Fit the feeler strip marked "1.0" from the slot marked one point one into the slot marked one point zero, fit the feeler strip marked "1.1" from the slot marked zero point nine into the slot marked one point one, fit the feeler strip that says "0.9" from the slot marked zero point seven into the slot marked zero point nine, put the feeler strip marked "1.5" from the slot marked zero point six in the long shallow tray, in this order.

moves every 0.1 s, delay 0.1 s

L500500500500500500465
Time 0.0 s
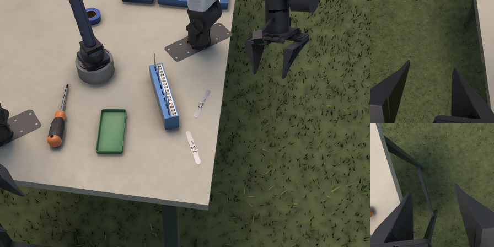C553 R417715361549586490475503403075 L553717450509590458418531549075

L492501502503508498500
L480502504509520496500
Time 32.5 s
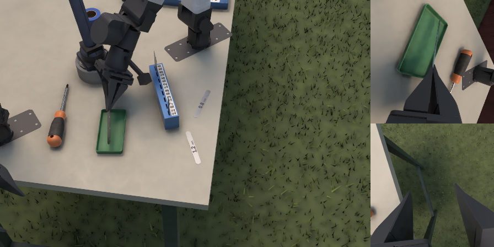C553 R417715361549586490475503403075 L453730436462575446419444480000

L503515495
L504518496498498498500
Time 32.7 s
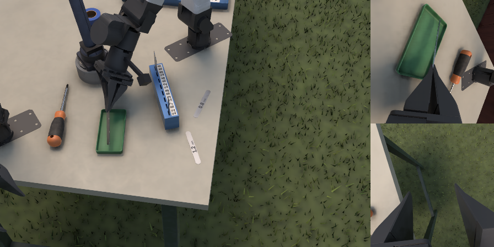C553 R417715361549586490475503403075 L452731436461574445420444480000

L504514497
L503508497
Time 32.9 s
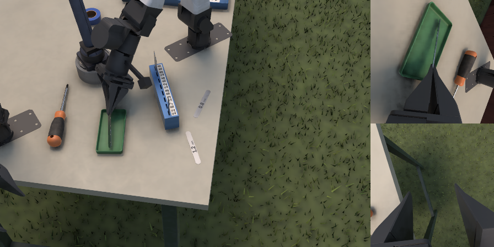C553 R417715361549586490475503403075 L453734436462575446419445479000

L504506499
L504506500499499498500
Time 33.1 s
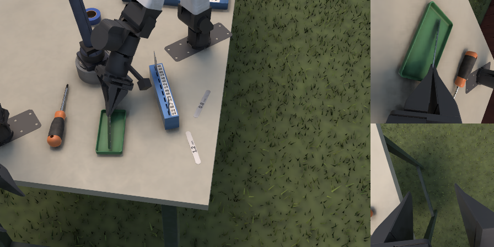C553 R417715361549586490475503403075 L452734435462574445420444479000

hold
hold
L505505499499499498526
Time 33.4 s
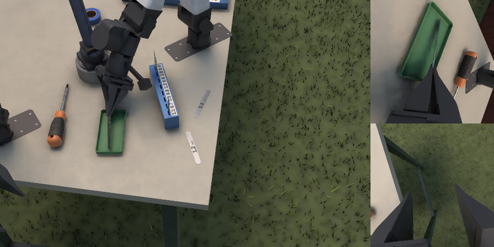C553 R417715361549586490475503403075 L452735435462574445420444480000

hold
hold
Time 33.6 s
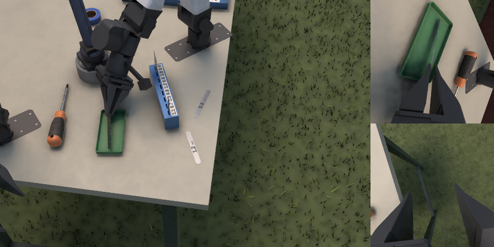C553 R417715361549586490475503403075 L453735435462574445420444480019

hold
L504503500500499498500
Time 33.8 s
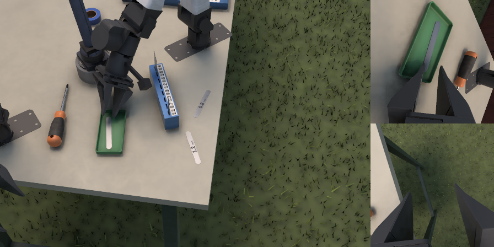C553 R417715361549586490475503403075 L453735435462574445420444479026

L504494501502499499500
L504483503505499500500
L506473504507498500500
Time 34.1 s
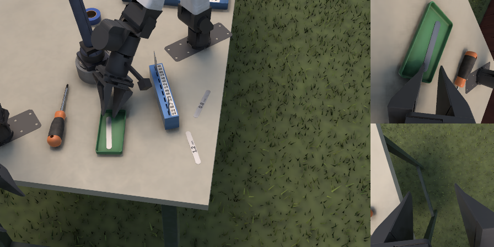C553 R417715361549586490475503403075 L453735435462574445420444479026

L506462503508497502524
L509455499510495503500
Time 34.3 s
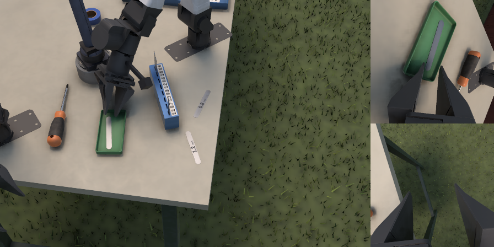C553 R417715361549586490475503403075 L454734436464577447419446478026

L515457498513493503500
L520459496515491502500
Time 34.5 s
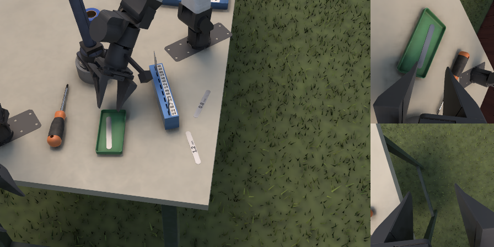C553 R417715361549586490475503403075 L454726435462576447421444476050

L520459495515490503500
L516463494512492504500
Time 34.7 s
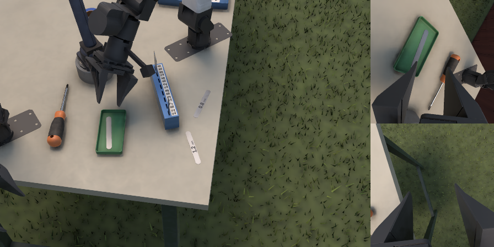C553 R417715361549586490475503403075 L456719432463577448423444471050

L511468495509494504500
L508480500507496503500
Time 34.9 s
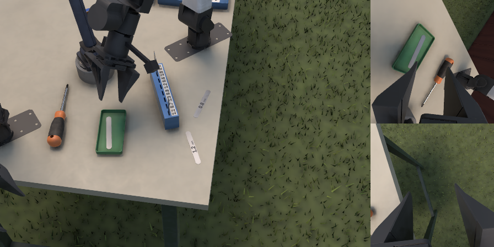C553 R417715361549586490475503403075 L458712430465579450425444465050

hold
hold
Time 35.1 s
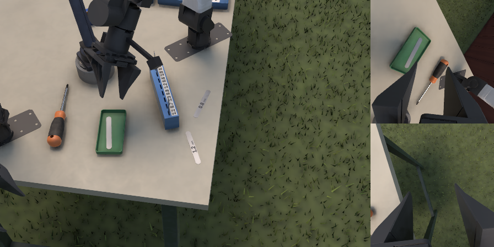C553 R417715361549586490475503403075 L459708428465580451427444461050

L502497505504499502500
hold
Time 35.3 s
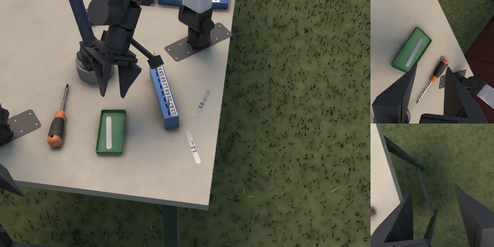C553 R417715361549586490475503403075 L460708429466581452427445460050

hold
hold
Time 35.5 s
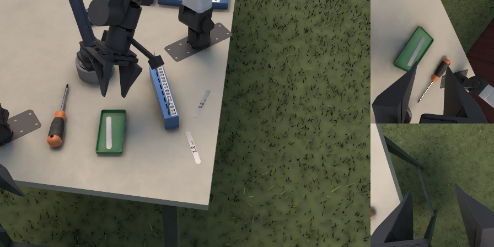C553 R417715361549586490475503403075 L460709429466581453426446460050

hold
hold
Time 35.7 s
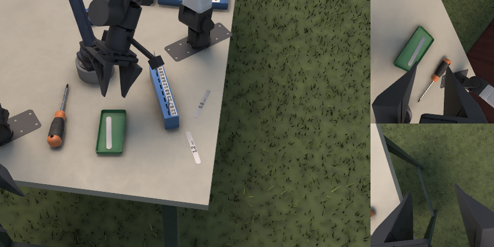C553 R417715361549586490475503403075 L460709429466581453426446460050

hold
hold
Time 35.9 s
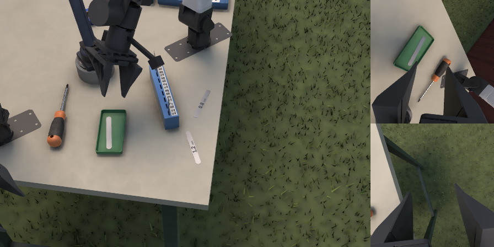C553 R417715361549586490475503403075 L460709429466581453426446459050

hold
hold
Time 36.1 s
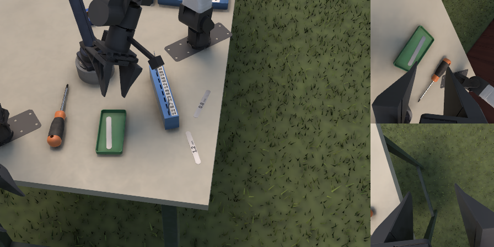C553 R417715361549586490475503403075 L460709429466581453426446459050

done
